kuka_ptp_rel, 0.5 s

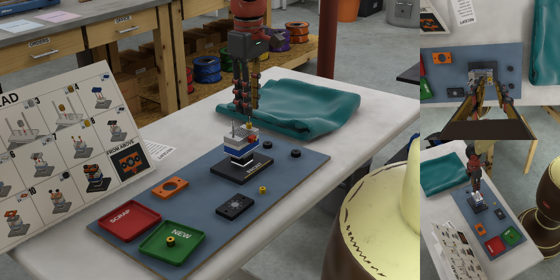R joints 33 27 27 85 1 40 -26, 548 -328 173, 1 0 -100, -12 -99 -1, 27. Torso joints 248. Camera 4 551 631, 53 -70 -47, -81 -58 -6

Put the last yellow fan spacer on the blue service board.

PTP_REL {A1 -0.03, A2 2.84, A3 1.36, A4 -1.09, A5 0.06, A6 -3.14, A7 -0.05}
